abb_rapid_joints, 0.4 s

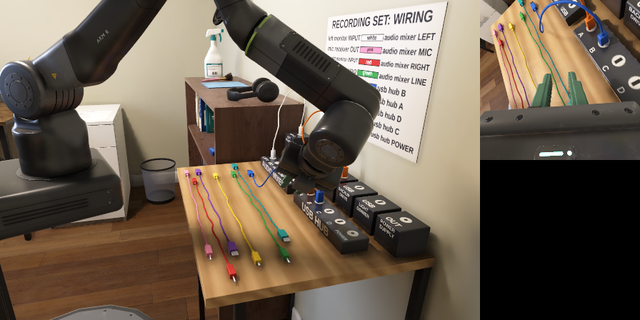R joints 51 64 59 39 87 -103, 467 -357 867, 24 69 -68, 69 -62 -37, 24. Torso joints 478. Base. Camera 19 -835 1153, 52 79 -34, 84 -55 0
MoveAbsJ [50.6,63.8,59.2,38.6,86.6,-103.3], vmax, fine, tool0;
g_MoveTo 23.9;
Set_torso [478.0];
Set_base [0.0,0.0,0.0];

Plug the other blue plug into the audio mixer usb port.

MoveAbsJ [51.2,56.3,78.1,39.9,79.0,-71.1], vmax, fine, tool0;
